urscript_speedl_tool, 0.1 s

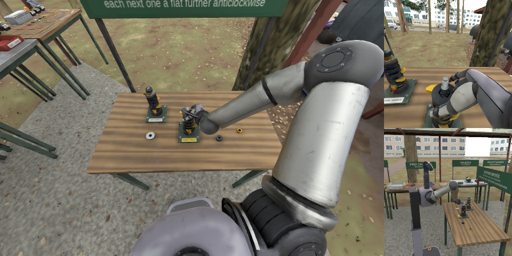R -18 470 391, -63 72 30, 44 0 90, 49, tips 13 -3 105, 13 81 105, 5 36 62, -8 34 55. Base. Head -11 57. Camera 628, 0 84 55, 100 0 0

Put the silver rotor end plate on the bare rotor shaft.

speedl(in_tool([0.045, -0.018, -0.118, 0.00, -0.04, -0.01]), a=5)
rq_move(115)
set_thumb([0.000, 0.015, 0.005])
set_index([0.000, -0.021, 0.000])
set_middle([0.000, 0.000, 0.000])
set_ring([0.000, 0.000, 0.000])
set_base([0.000, 0.000, 0.00])
set_head([0.00, 0.00])
